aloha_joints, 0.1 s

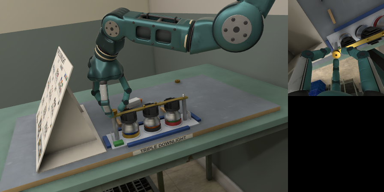R joints -57 18 85 -10 -63 -166, 351 385 939, 0 0 -100, -72 -69 0, 33, tips 0 -25 152, 21 12 152, -21 12 153. Torso joints 827. Base. Camera -315 391 1219, 92 -14 -36, -19 -97 -11
[-0.992, 0.312, 1.477, -0.167, -1.105, -2.890, 0.22, 0.000, -0.025, 0.152, 0.021, 0.012, 0.152, -0.021, 0.012, 0.153, 0.827, 0.000, 0.000, 0.000]

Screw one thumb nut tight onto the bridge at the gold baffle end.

[-0.990, 0.311, 1.478, -0.154, -1.101, -2.912, 0.22, 0.000, -0.026, 0.152, 0.021, 0.012, 0.152, -0.021, 0.012, 0.153, 0.827, 0.000, 0.000, 0.000]
